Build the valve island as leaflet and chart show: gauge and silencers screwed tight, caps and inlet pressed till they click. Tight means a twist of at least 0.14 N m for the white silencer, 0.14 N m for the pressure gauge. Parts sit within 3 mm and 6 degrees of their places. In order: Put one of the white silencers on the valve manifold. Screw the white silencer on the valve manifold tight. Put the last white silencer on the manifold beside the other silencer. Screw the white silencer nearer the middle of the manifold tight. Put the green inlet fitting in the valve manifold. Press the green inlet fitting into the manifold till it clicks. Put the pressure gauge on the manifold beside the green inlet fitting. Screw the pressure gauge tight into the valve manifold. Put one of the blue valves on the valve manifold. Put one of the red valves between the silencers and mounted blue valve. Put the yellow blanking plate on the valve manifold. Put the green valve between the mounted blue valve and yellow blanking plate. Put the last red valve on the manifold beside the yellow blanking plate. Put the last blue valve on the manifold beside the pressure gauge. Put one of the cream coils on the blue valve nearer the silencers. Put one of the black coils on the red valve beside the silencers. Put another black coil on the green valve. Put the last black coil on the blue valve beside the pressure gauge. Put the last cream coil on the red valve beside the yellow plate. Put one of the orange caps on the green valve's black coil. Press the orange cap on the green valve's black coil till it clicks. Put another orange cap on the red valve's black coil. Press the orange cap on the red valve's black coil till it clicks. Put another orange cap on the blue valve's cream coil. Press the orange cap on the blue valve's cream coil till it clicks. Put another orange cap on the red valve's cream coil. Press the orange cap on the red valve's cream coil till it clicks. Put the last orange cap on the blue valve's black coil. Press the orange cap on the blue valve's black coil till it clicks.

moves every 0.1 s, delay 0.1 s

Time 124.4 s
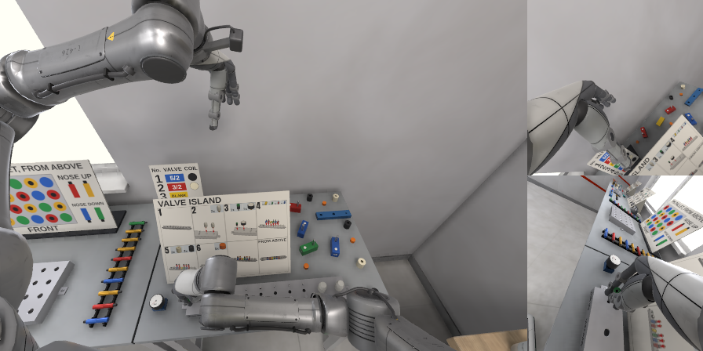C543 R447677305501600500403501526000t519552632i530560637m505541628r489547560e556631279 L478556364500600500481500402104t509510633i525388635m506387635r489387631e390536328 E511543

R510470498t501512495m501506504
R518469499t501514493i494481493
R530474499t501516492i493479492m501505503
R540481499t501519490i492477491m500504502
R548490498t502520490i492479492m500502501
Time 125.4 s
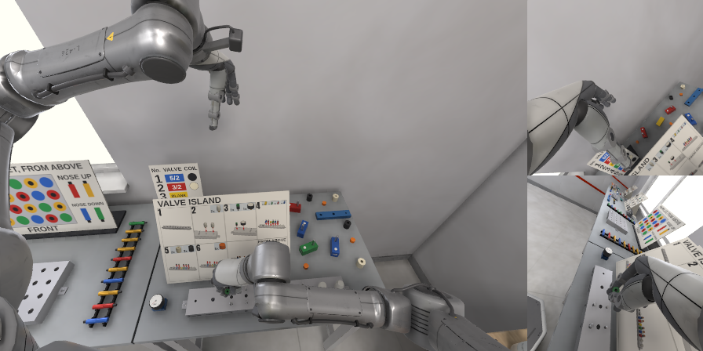C543 R479661305500600501403500526000t519553631i526563638m505537626r489547560e586626278 L478556364500600500481500402104t509510633i525388635m506387635r489387631e389536328 E511543

R552503510t500519490i494479492m501508505
R552503513t501519490m500502501
R550502517500501500500t501515493i493483494m500502502
R549503520500502500500t500512494i495482493m501505503
R547503523500503500500t500510496i495481494m501510507
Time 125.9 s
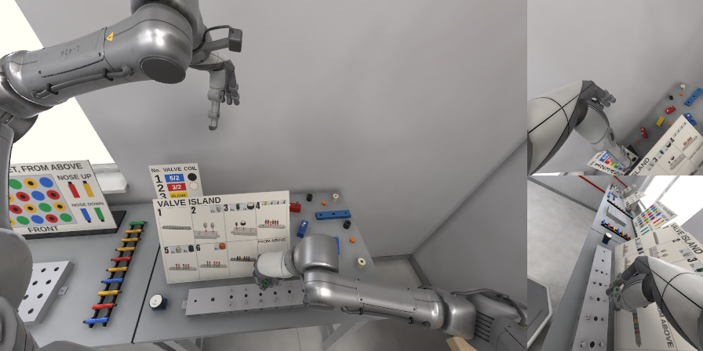C543 R505663310500600501404500526000t519554631i528562638m505537626r489547560e610617272 L478556364500600500481500402104t509510633i525388635m506387635r489387631e389536328 E511543

R546503526500504499500t500511495i493482493
R543502530500505499500t500511495
R541502532500505500500t500511495m501506504
R538502535500505500500t500511495i494483494
R536503537500505500500t501514493i493481493m500504502
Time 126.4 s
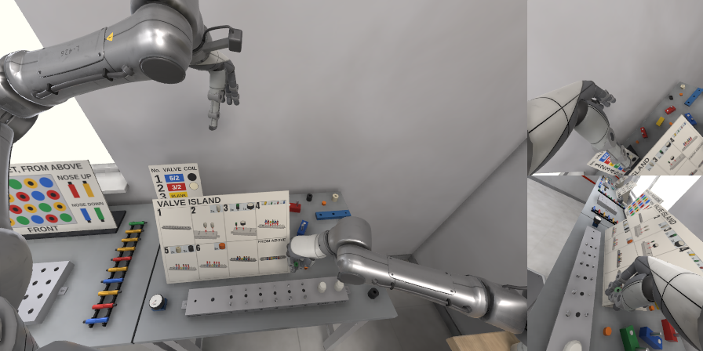C543 R528664325500600500406500533000t519554632i529561637m505539628r489547560e624605269 L478556364500600500481500402104t509510633i525388635m506387635r489387631e389536328 E511543

R533502540500505500500t501517492i493480493m501503502
R531501541500505500500t502519491i492478492m500503502
R529501543501505499500t502519490e498483518
R527502544501505499500t502520490
R524503545501505500500t502520489m502506504
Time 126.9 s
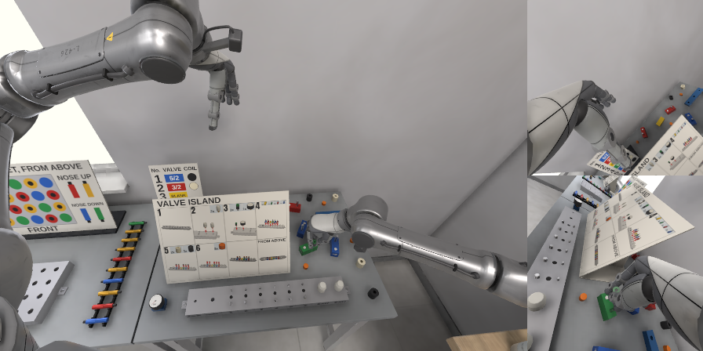C543 R545666345500600500409500541000t519554632i530562638m504536626r489547560e627596274 L478556364500600500481500402104t509510633i525388635m506387635r489387631e389536328 E511543

R522505545500505500500t502520490m502508506
R520511542500504500500t502520489m502509506
R518518537501504500500t501519490
R513526526501504499500t501519490m501508505
R508531517501503499500t501519490
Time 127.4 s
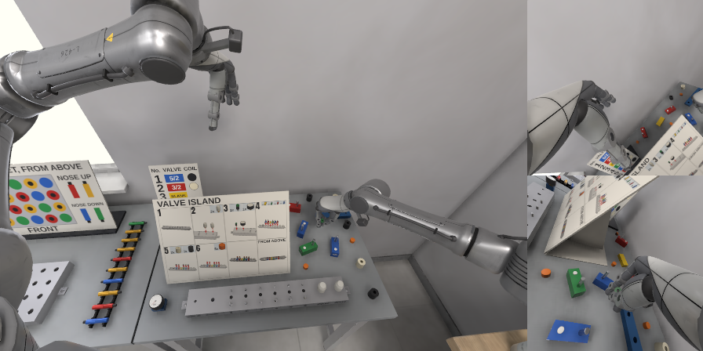C543 R556671367500600500412500548000t519554631i529562638m505536625r489547560e620594284 L478556364500600500481500402104t509510633i525388635m506387635r489387631e389536328 E511543

R504532508501502499500t501519490
R502528502t501519490m501508506
R500520498t501519490
R499513498t501519490
Rt500512494i494481493m501511507
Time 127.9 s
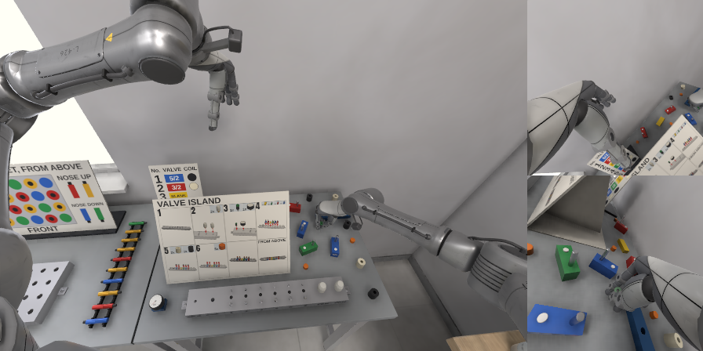C543 R559686373500600500414500551000t519554631i529562638m505536626r489547560e612601287 L477556364500600500481500402104t509510633i525388635m506387635r489387631e389536328 E511543

R500501498t500511495m500508505
Rt501514493i493480493m500507504
Rt501517492i492481493m500505503
R500501498500500500500t501518491i492481493m500504503
R500501499t500508495i494488495m500511505r500499502
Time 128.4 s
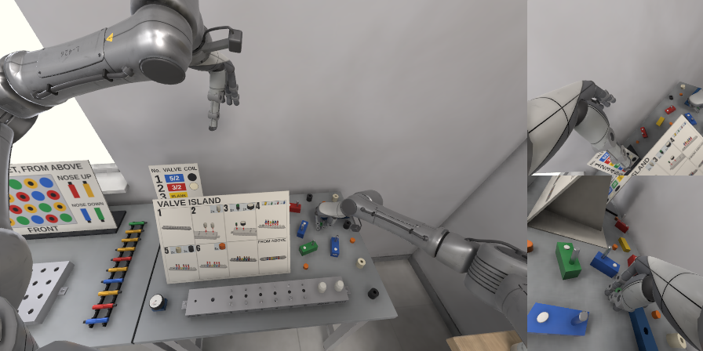C543 R559687373500600500414500551000t519554632i529560637m506537626r489547560e611601287 L478556364500600500481500402104t509510633i525388635m506387635r489387631e389536328 E511543

Rt497489501i497502498m500520506r500499506
Rt496476503i497512499m501529507r500497509
Rt495474504i498513500m501523505
Ri498511499m501525504r500499505
Ri497506498m502517501r500500503
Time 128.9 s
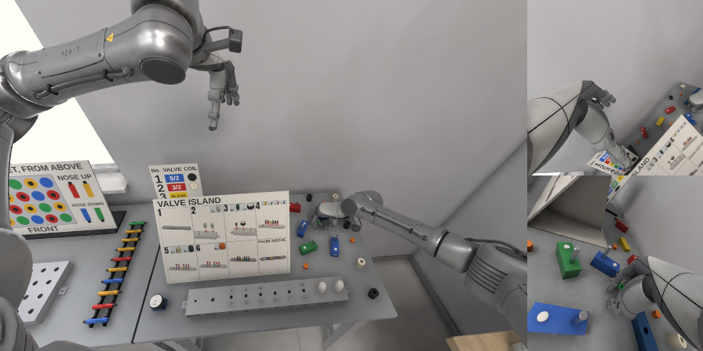C543 R559687373500600500414500551015t516536634i528570636m505564634r489544569e611601287 L478556364500600500481500402104t509510633i525388635m506387635r489387631e389536328 E511543

Rm503512500
Ri496503499
Rt501505499i497503500m503503499
Rt501514497i498497500m501492498r500500498
Rt502524493i498492499m501484497r500500497
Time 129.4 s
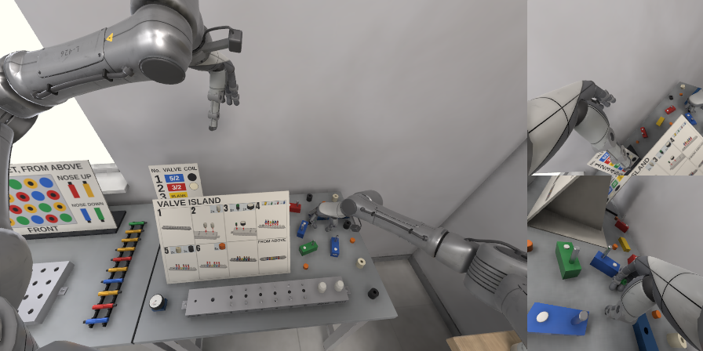C543 R559687373500600500414500551035t515529634i526574634m506586635r489544572e611601287 L478556364500600500481500402104t509510633i525388635m506387635r489387631e389536328 E511543

Rt503527490i498489498m501480496r500500497
Rt501518493r500500497
Rt496479505i501509503m501496501r500500502
Rt495476507i501512504m501497502
Ri501514504m502497502
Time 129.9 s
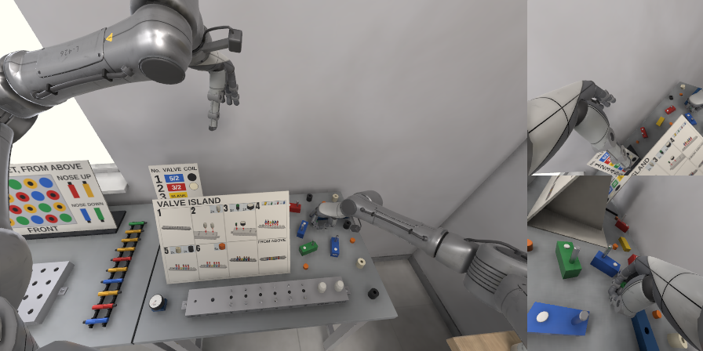C543 R559687373500600500414500551002t519551628i525563633m505575634r489544568e611602287 L478556364500600500481500402104t509510633i525388635m506387635r489387631e389536328 E511543

Ri500512502m502495501
Ri499510501m502494500
Ri499509501m502493500
Rm502492499
Ri498507501
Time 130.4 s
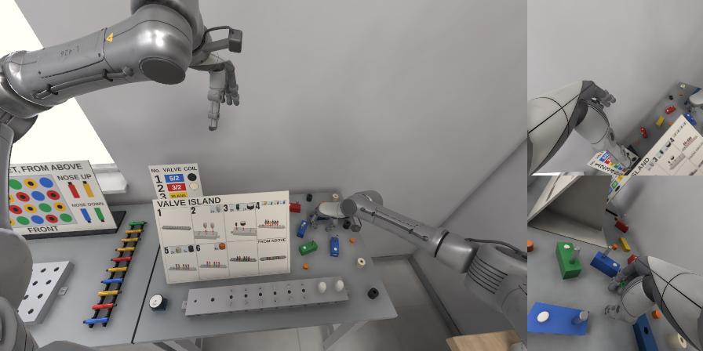C543 R559687373500600501414500551030t515529634i527573636m505576637r489544571e611602287 L478556364500600500481500402104t509510633i525388635m506387635r489387631e389536328 E511543

Ri497505500m503492498
Ri496503500
Ri496502500m503492498
Ri496501500
Rm503492497
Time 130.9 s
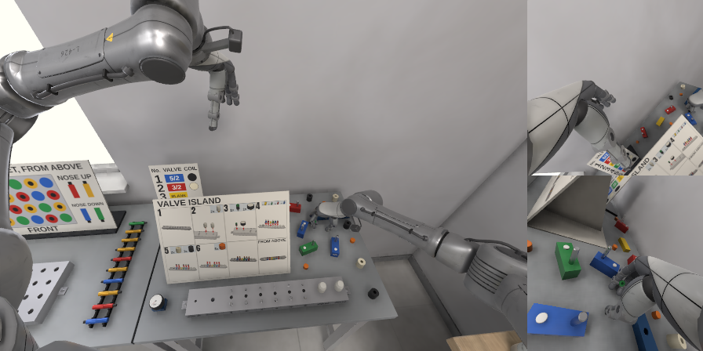C543 R559687373500600501414500551030t515529634i527576636m505575636r489544571e611602287 L478556364500600500481500402104t509510633i525388635m506387635r489387631e389536328 E511543

R503501497i495500500m503491497
R505500495
R507500494i495500500
R507500495
R505500496m504493497
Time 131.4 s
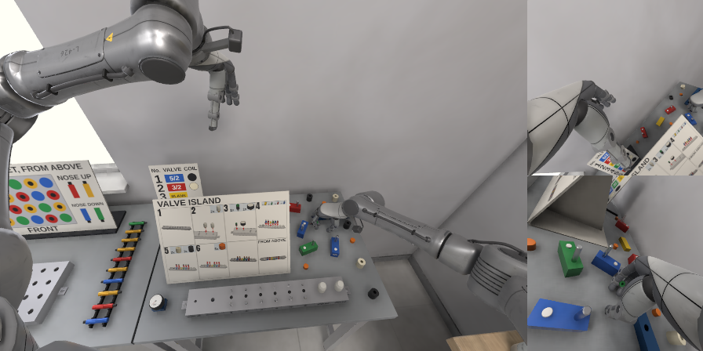C543 R560687372500600500414500551028t515529634i527574636m505573636r489544571e612601286 L478556364500600500481500402104t509510633i525388635m506387635r489387631e389536328 E511543

Ri495501499
Rm504493497
Rt500499500
Rm504491497
Ri496507501m504489497
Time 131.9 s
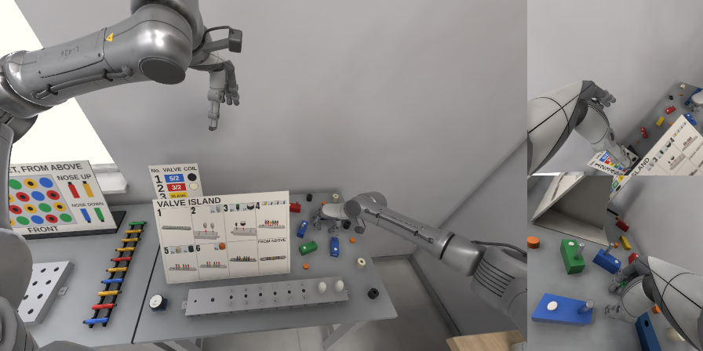C543 R561687371500600500414500551026t515529634i526569634m506575635r489544571e613601285 L478556364500600500481500402104t509510633i525388635m506387635r489387631e389536328 E511543

Ri497510502
Ri497513503m503487497
Ri501496500m502489497
Rt500499500i501498500m501491498
Ri501501500
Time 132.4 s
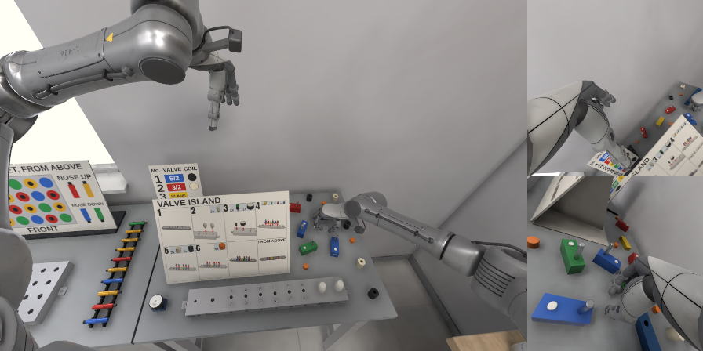C543 R561687371500600500414500551024t515529634i524561633m509577636r489544571e613601285 L478556364500600500481500402104t509510633i525388635m506387635r489387631e389536328 E511543

Rt500499500i501508502m500495499
Rt500498501i501509503
Rt500497501i501508503
Rt500496501
Rt500496500i501505501m500493498
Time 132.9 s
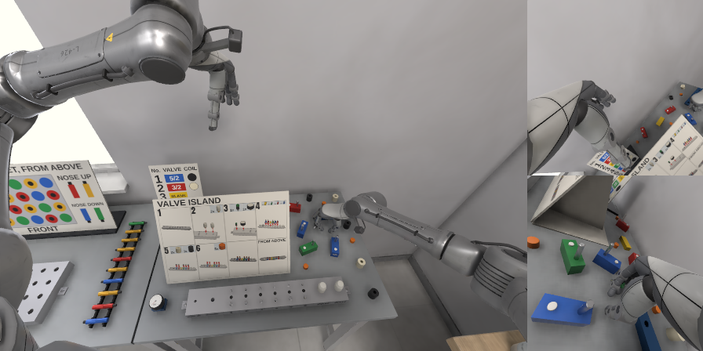C543 R561687371500600500414500551023t515528634i525559633m509575635r489544571e613601285 L478556364500600500481500402104t509510633i525388635m506387635r489387631e389536328 E511543

Rt501496500i501505501
Rt501497500
Rt501498500i501505502
Rt502499500
Rt502499501i501504502m500493498
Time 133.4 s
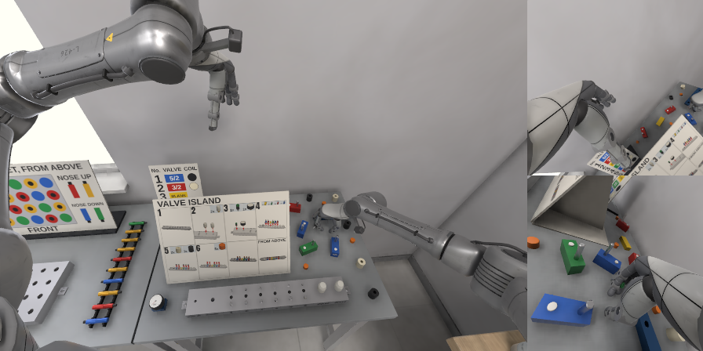C543 R561687371500600500414500551025t515526634i525559632m509575635r489544571e613601285 L478556364500600500481500402104t509510633i525388635m506387635r489387631e389536328 E511543

Rt502499501
Rt502498501i501503501
Rt503498501
Rt503497501i501503502
Rt503497501i502504502
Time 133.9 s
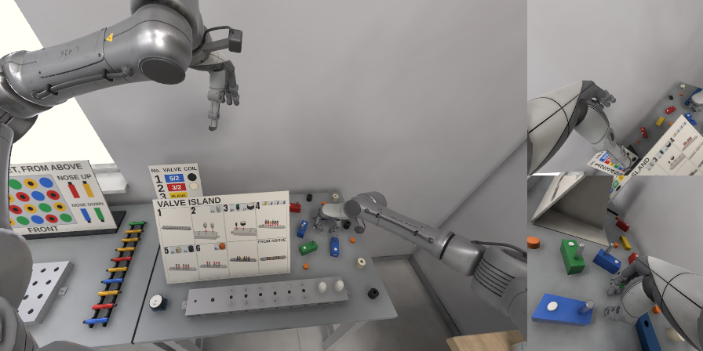C543 R561687371500600500414500551024t515526635i526559633m509574635r489544571e613601285 L478556364500600500481500402104t509510633i525388635m506387635r489387631e389536328 E511543

Rt504497501
Rt504496500i501503501
Rt504496500m500495499
Rt505496500i501502501
Rt505497501
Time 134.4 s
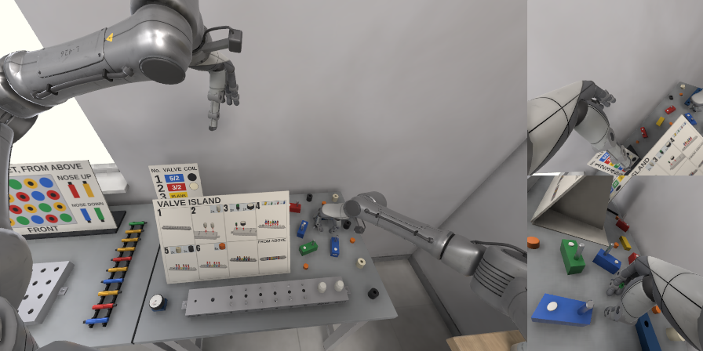C543 R561687371501600500414500551024t514525634i527559634m509573635r489544571e613601285 L478556364500600500481500402104t509510633i525388635m506387635r489387631e389536328 E511543

Rt500503500i496490495m500507500
Rm500506499
Ri496492497
Ri499497499m500507500
Rm501509501
